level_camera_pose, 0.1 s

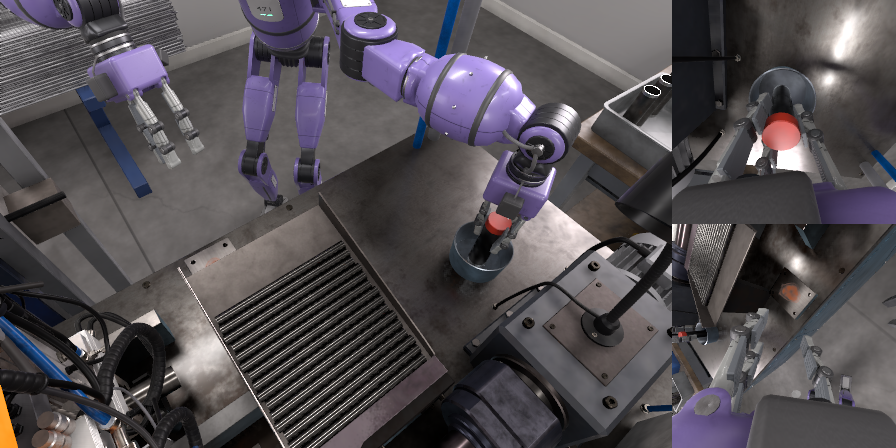R -274 539 528, 36 84 -42, -77 52 38, 56. L 320 662 455, 0 100 0, -88 0 48, 32. Camera 775, 2 82 57, 100 -3 0
R432635382536584458423552538056 L580666364500600500412500548032

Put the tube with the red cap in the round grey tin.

L580666364500600500412500548069
